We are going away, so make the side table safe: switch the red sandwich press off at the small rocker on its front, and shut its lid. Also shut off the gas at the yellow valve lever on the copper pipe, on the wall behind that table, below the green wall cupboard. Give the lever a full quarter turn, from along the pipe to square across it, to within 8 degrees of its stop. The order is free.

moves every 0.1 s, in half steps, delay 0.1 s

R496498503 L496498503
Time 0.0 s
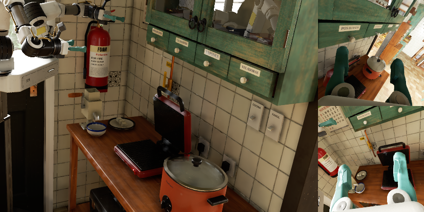C520 R425585627570507571571509430072e346534637 L455567718590507457458486410072e365566676

R496502503 L496502503
R496514503e500516500 L496514503e500516500
R499530502e500532500 L499530502e500532500
R499544502e500546500 L499544502e500546500
R499554502e504548495 L499554502e500548500
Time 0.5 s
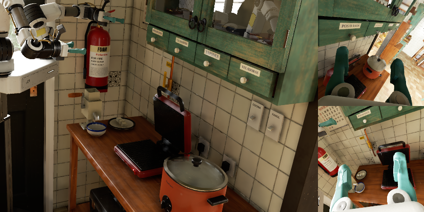C520 R425588627570507571571509430072e346536636 L455570718590507457458486410072e364569676

R496556503e504548495 L496556503e501548498
R496548503e502546496 L496550503e500546500
R496542503e500546500 L496544503e500546500
R498542504e499546502 L498542504e500546500
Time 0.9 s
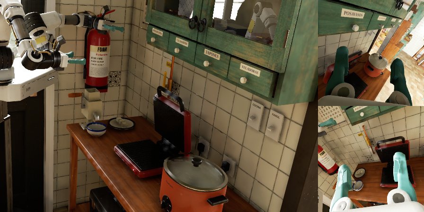C520 R425598627570507571571509430072e346546636 L455581718590507457458486410072e365578675

R498544504e500546500 L498544504e500546500
R499544502e500546500 L498544504e500546500
R497544501e500546500 L496546503e500548500
R497542501e499546502 L496542503e500546500
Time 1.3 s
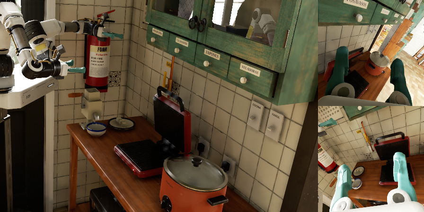C520 R425607627570507571571509430072e346555636 L455590718590507457458486410072e365587675

R496538503e496546505 L496538503e500546500
R498524504e495538506 L498524504e499538502
hold
hold
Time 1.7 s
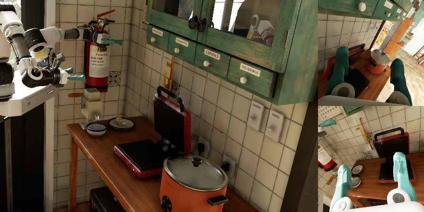C520 R425615627570507571571509430072e346563636 L455597718590507457458486410072e365595676

L497498501
hold
L497500501
R497500501500500500497
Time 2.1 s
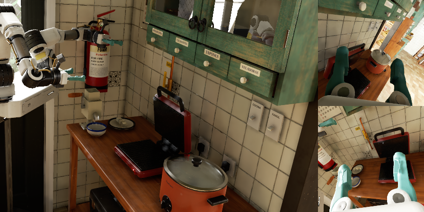C520 R425615627570507571571509430072e346564637 L455597718590507457458486410072e365596676

R499508502496500503500 L501508503500498504500
R504516500491502509491 L506518501498496513500
R512532499483502516500 L516536499496492522500
R519546498476502522490 L523550498494490530500
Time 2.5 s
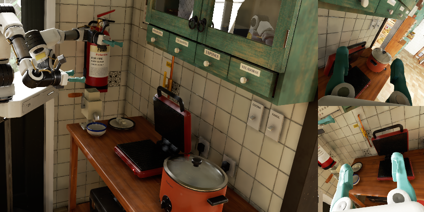C520 R426617627570512570570509429063e346564636 L456599718590512458461483410072e365597675

R523560498472502526500 L527560495494486535500
R528566498473504529488 L529564494493486537500
R534578499473508529500 L530568493491484538500
R540592500475510528485 L532572493487482536500
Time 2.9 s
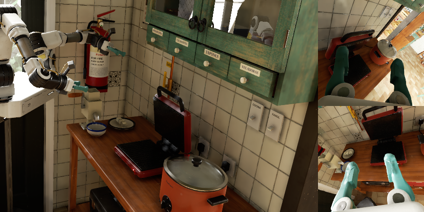C520 R431629626567535565567508427044e348564636 L462611717589530465474471408072e366598674

R547602500480512523500 L533574492482478531500
R550604502485514517484 L536574491480474528496
R556602505491516514500 L536568486476472522500
R557602510496518509490 L535564484473472518492
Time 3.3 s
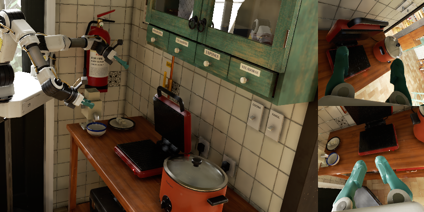C520 R441648626565552555561508421014e356568631 L469626715585545473495457410071e368600674

R561602512496518507500 L533558483473470514500
R560600514497518505495 L530552484474470512497
R561600516500518504500 L529546481474468507500
R561600516501518503500 L529540481472468507496
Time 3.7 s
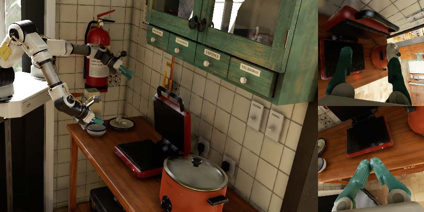C520 R453668628568556547551510415000e370576624 L476637711585549482516442420061e370601674

R561598516499516502500 L528532480473466505500
R561598516499516502500 L528526480473466505497
R560600518497516501500e561588485 L526520479474466503500
R557600516497516501500 L526516479474468503496
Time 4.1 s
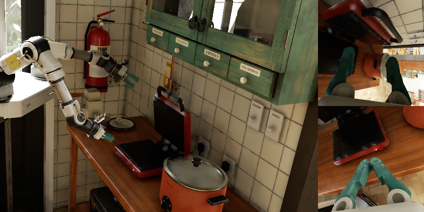C520 R465688631571558541542511410000e383591620 L482644707587550492534430437054e370602673

R554602517496516500500 L526510479474468503500
R554604517494516499500 L526508479471468504497
R549602517491514496500 L529502481471470504500
R543598517487512494500e545594558 L530498484470470501500
